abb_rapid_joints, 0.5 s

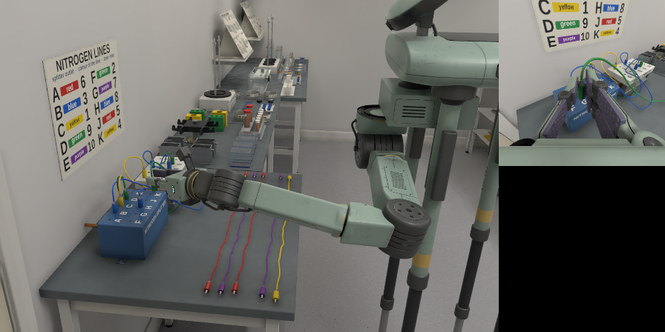R joints -97 83 81 103 43 36 53, 775 230 985, 82 -54 -21, -55 -83 -2, 12. Torso joints 594. Base. Camera 417 1201 1443, 12 -91 -38, -99 -14 1
MoveAbsJ [-96.7,83.0,80.6,103.0,43.5,36.1,52.8], vmax, fine, tool0;
g_MoveTo 12.1;
Set_torso [593.6];
Set_base [0.0,0.0,0.0];

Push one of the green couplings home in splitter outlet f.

MoveAbsJ [-89.4,98.7,103.6,113.1,40.9,-19.4,44.0], vmax, fine, tool0;
g_MoveTo 0.0;
Set_torso [597.6];
Set_base [0.0,0.1,0.0];
